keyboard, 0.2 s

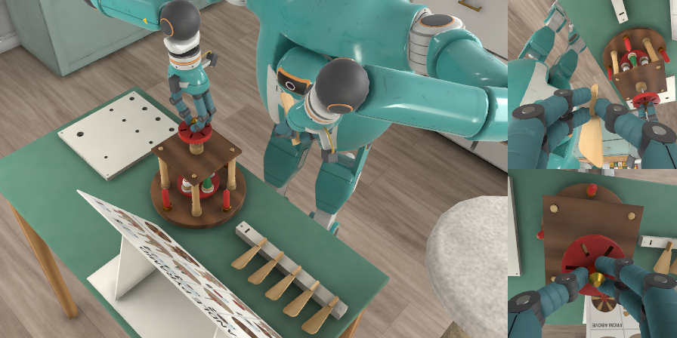R -96 751 796, 6 100 -6, 81 -8 -58, 5, tips 0 -11 145, 12 11 146, -12 11 146. L 106 641 657, -13 86 49, -96 0 -27, 1, tips 0 10 145, 12 -8 146, -12 -8 147. Base. Camera 976, 3 75 66, 100 -4 0

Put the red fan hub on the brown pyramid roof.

R> f6 x5 L> x1
